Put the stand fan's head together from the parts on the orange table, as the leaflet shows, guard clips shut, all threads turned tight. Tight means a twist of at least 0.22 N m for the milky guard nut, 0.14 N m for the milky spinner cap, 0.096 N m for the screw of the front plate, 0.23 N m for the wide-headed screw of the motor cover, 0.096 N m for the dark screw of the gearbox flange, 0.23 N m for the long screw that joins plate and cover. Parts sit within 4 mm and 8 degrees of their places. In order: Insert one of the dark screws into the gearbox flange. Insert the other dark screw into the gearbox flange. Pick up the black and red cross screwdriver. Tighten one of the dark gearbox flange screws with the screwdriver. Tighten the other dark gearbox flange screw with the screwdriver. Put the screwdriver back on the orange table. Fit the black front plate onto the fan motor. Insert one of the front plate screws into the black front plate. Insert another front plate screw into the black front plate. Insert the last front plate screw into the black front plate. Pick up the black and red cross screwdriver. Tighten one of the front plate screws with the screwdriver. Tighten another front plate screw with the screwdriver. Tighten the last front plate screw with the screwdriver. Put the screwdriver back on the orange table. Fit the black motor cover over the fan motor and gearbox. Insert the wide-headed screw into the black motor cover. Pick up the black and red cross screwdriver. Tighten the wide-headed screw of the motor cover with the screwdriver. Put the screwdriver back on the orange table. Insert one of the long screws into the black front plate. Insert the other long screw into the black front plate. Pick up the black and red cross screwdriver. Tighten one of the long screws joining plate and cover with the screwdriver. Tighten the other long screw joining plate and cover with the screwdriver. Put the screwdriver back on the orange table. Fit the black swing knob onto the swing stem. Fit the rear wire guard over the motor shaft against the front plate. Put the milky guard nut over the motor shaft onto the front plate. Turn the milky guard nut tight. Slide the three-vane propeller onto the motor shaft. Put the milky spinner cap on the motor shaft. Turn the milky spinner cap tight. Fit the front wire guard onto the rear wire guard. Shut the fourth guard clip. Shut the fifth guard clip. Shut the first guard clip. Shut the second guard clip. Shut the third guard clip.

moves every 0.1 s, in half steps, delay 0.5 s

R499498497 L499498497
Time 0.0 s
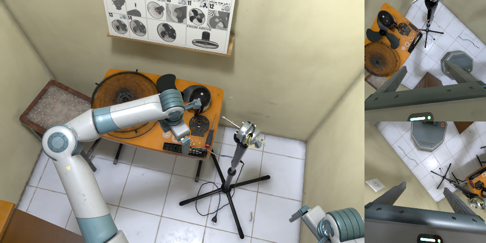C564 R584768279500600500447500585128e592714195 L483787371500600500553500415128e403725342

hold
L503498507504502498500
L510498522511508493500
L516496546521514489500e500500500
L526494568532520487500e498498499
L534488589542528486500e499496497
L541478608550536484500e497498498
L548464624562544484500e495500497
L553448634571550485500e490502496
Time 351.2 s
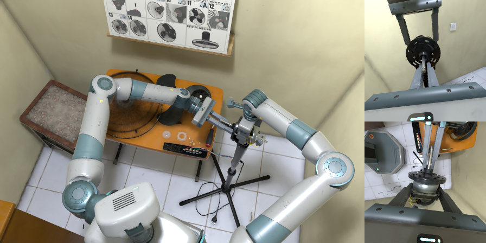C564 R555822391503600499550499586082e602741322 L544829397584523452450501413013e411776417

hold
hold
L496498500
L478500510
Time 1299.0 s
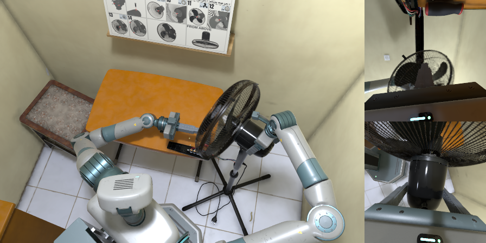C564 R566823381486598513565499576108e595759289 L510859401598496481519503598000e363875395

L515512476503500499500
hold
L500500496500500500500
hold
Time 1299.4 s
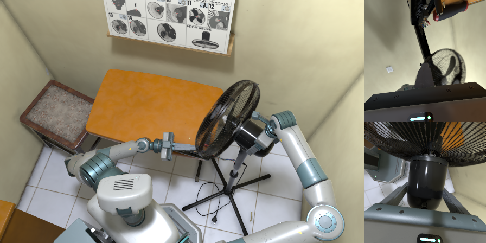C564 R566823381486598513565499576108e595759289 L509865388599491490509484598000e360883375

hold
hold
hold
L502500497
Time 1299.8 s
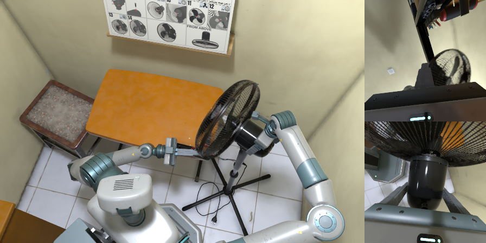C564 R566823381486598513565499576108e595759289 L511867385599491490509483598000e362885373

L503500495
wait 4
L512490496
L524482492
L531482484
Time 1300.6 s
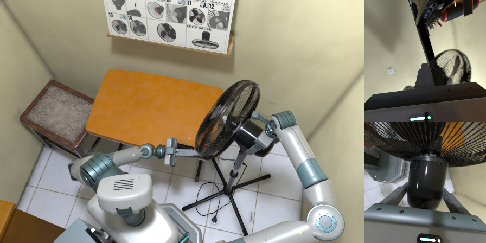C564 R566823381486598513565499576108e595759289 L512867385599491490509483598000e363885373

L532488480
L527492479
L524492484
L521490489
L518488494
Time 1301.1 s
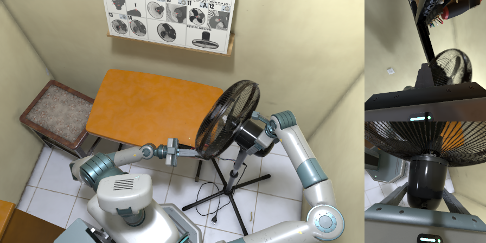C564 R566823381486598513565499576108e595759289 L514866384599491490509483598000e366886374

L514484497
L512484500
L507486500
L504490500
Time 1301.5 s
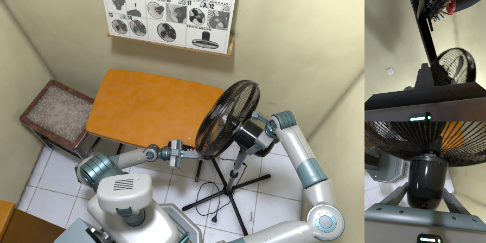C564 R566823381486598513565499576108e595759289 L519865381599491490509483598000e371890371

hold
hold
L503492499
L504492500
